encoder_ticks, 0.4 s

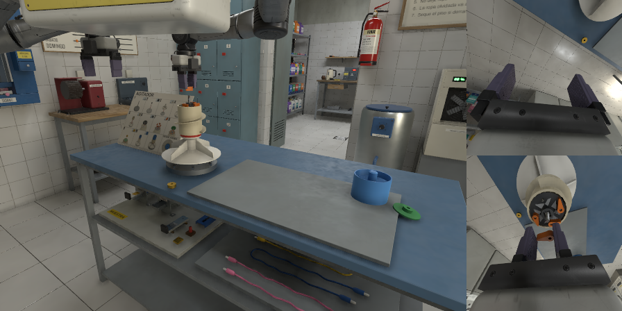R joints 77 -5 -91 75 77 -86 16, 485 145 329, 0 1 -100, 90 -43 0, 30. L joints 1 64 -4 144 72 -109 52, 289 344 375, 0 0 -100, 0 -100 0, 94. Torso joints 508. Base. Camera -438 -314 404, 90 27 -33, 29 -96 1
2921,1993,1007,2901,2930,1070,2228,30,2059,2778,2002,3684,2866,808,2639,94,508,0,0,2048

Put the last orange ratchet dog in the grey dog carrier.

2898,1905,989,2746,2922,1105,2129,27,2060,2777,2002,3684,2866,808,2639,94,508,0,0,2048
